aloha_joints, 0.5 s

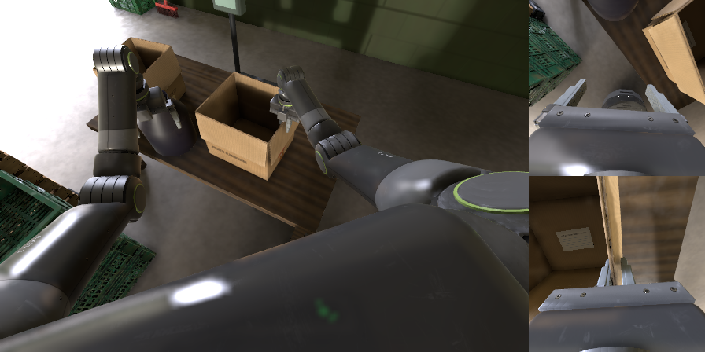R joints 44 13 51 13 -94 49, 645 -276 218, 0 0 -100, -73 -69 0, 14. L joints 52 1 66 6 -114 13, 648 138 352, 4 0 -100, 0 -100 0, 110. Torso joints 595. Camera 121 -22 849, 48 -16 -87, -31 -95 0
[0.909, 0.010, 1.156, 0.102, -1.989, 0.233, 1.00, 0.769, 0.220, 0.886, 0.228, -1.645, 0.854, 0.13, 0.595]

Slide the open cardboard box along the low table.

[0.908, 0.010, 1.159, 0.102, -1.991, 0.234, 1.00, 0.724, 0.236, 0.978, 0.239, -1.693, 0.860, 0.08, 0.595]
